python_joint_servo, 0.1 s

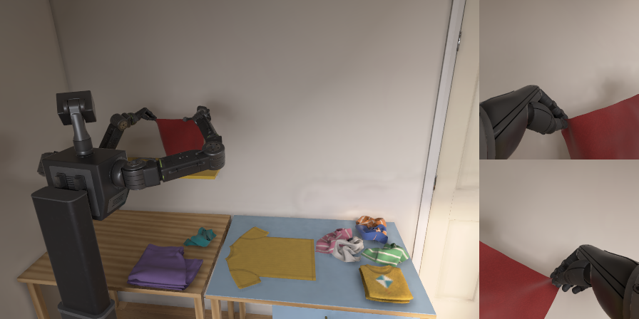R joints 94 53 -75 92 57 -27 47, 682 -187 1466, 62 43 -65, 68 11 73, 0, tips 12 39 105, 18 43 106, 3 38 105, -10 38 102, -23 40 92. L joints 56 13 -23 108 15 -65 44, 638 61 1465, 68 -48 -56, -68 -12 -72, 0, tips 11 -34 105, 17 -41 105, 3 -39 105, -11 -38 102, -23 -40 92. Torso joints 939. Base. Camera -928 -1002 1906, 87 33 -36, 33 -94 -5
right.servo_j([1.639, 0.929, -1.313, 1.612, 1.002, -0.473, 0.814])
right.gripper.move(0.000)
right.move_thumb(0.012, 0.039, 0.105)
right.move_index(0.018, 0.043, 0.106)
right.move_middle(0.003, 0.038, 0.105)
right.move_ring(-0.010, 0.038, 0.102)
right.move_little(-0.023, 0.040, 0.092)
left.servo_j([0.971, 0.224, -0.397, 1.888, 0.268, -1.132, 0.767])
left.gripper.move(0.000)
left.move_thumb(0.011, -0.034, 0.105)
left.move_index(0.017, -0.041, 0.105)
left.move_middle(0.003, -0.039, 0.105)
left.move_ring(-0.011, -0.038, 0.102)
left.move_little(-0.023, -0.040, 0.092)
torso.move(0.939)
base.move(0.000, 0.000, 0.000)

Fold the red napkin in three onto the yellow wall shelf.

right.servo_j([1.674, 0.827, -1.367, 1.434, 1.039, -0.439, 0.728])
right.move_thumb(0.014, 0.057, 0.098)
right.move_index(0.017, 0.034, 0.102)
right.move_middle(0.003, 0.034, 0.103)
right.move_little(-0.023, 0.040, 0.091)
left.servo_j([1.041, 0.222, -0.444, 1.723, 0.255, -1.038, 0.772])
left.move_thumb(0.014, -0.052, 0.098)
left.move_index(0.017, -0.033, 0.102)
left.move_middle(0.004, -0.034, 0.102)
